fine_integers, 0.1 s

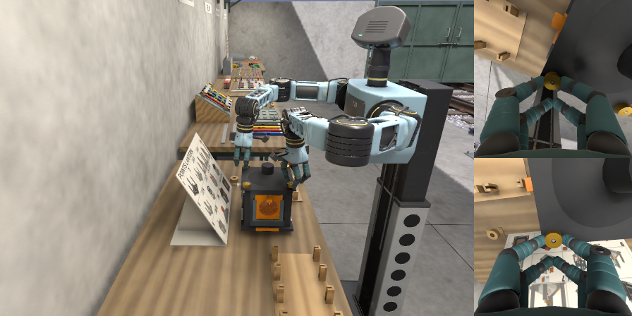R 503 -16 196, 8 -1 -100, 10 99 0, 18, tips 18 -16 130, 19 18 131, -19 6 126, -19 -6 126. L 321 126 197, -8 -4 -100, 42 -91 0, 18, tips 18 16 131, 19 -18 131, -19 -6 127, -19 6 127. Base. Camera 492 1059 676, 2 -92 -39, -100 -3 0
50267,-1642,19624,1549,30585,-138,1823,1788,-1624,13040,1857,1818,13068,-1857,555,12636,-1857,-600,12633,32063,12588,19703,30480,6759,-1376,1827,1848,1630,13082,1857,-1817,13087,-1857,-596,12718,-1857,608,12715,0,0,0

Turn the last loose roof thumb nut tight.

50228,-1614,19619,1410,30593,-157,320,1804,-483,12643,1857,112,12410,-1857,-132,12326,-1857,104,12303,32078,12592,19715,30449,6886,-1386,343,1849,734,12787,1857,-469,12589,-1857,-139,12510,-1857,150,12507,-3,21,-2
